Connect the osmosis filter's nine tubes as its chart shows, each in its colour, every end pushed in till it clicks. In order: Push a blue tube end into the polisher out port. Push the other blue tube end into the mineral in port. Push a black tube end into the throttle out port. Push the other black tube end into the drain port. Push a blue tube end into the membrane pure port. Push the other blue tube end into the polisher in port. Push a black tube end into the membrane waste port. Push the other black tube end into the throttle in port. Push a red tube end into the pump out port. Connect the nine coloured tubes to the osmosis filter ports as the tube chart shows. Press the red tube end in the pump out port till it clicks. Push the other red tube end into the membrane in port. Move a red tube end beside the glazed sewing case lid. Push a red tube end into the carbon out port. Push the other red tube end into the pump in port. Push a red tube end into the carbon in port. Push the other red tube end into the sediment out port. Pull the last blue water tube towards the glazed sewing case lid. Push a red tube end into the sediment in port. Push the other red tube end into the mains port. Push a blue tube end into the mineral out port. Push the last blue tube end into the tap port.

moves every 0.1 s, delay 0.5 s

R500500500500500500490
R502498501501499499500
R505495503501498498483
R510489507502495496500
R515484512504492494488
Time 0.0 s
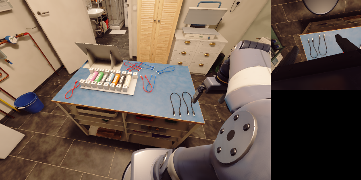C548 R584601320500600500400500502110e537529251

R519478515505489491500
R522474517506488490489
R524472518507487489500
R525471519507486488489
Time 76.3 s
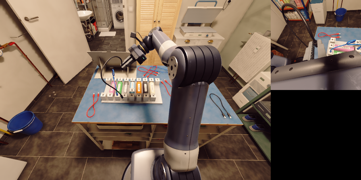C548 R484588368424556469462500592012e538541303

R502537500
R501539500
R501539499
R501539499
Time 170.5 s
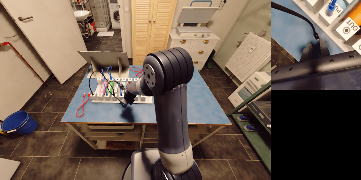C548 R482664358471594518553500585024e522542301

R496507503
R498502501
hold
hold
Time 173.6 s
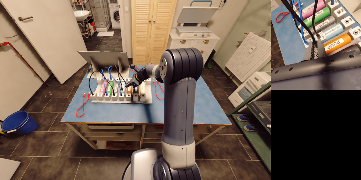C548 R484642389432571516526503597012e535546311

R480511516501498504500
R488510510501499502500
R495507505501500501500
R499503501
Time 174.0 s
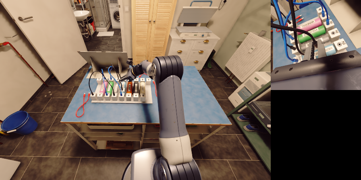C548 R472643405422561512515501599012e532560326

hold
hold
hold
hold
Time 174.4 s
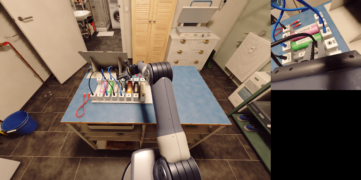C548 R464648412418557510512500599012e528571334

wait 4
R500500504
R499501509
R497502514
R497503518
R497504517
R498505514
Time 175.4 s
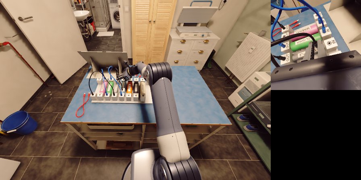C548 R464648412418557511513500599012e527572334

R498504508
R499503503
R501502500
hold
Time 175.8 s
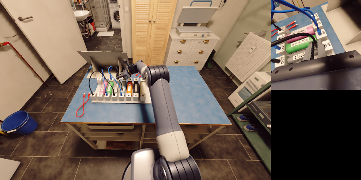C548 R462649419418557510512500599012e527578338

R501499499
hold
hold
hold
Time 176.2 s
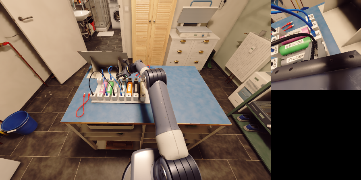C548 R461652423418557511513500599012e526584341

hold
R501502499500499500500
R501504499
R501505499
R500505499
R501507499500500500500
R501507499
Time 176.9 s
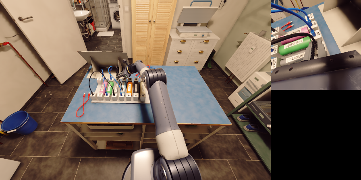C548 R461652423418557511512500599012e526584341

R501508499
R501508499
R500510499
R500511499
